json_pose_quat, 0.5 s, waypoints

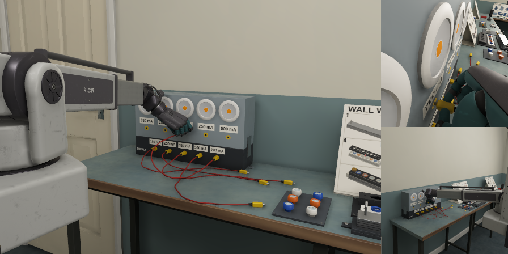R 812 188 937, 51 7 -86, 12 -99 -1, 0, tips 16 36 104, 19 58 104, 7 32 71, -8 29 65, -17 31 57. Base. Camera -220 -567 1205, 81 56 -18, 57 -82 1
{"arm": {"position": [0.812, 0.188, 0.937], "rotation": [0.019, -0.963, -0.056, -0.264], "gripper": 0.000, "thumb": [0.016, 0.036, 0.104], "index": [0.019, 0.058, 0.104], "middle": [0.007, 0.032, 0.071], "ring": [-0.008, 0.029, 0.065], "little": [-0.017, 0.031, 0.057]}, "base": [0.000, 0.000, 0.000]}

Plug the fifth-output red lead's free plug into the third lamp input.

{"arm": {"position": [0.824, 0.190, 0.936], "rotation": [0.014, -0.961, -0.044, -0.274], "thumb": [0.021, 0.062, 0.084], "index": [0.025, 0.034, 0.082], "middle": [0.007, 0.032, 0.070], "ring": [-0.008, 0.029, 0.063], "little": [-0.016, 0.031, 0.058]}}
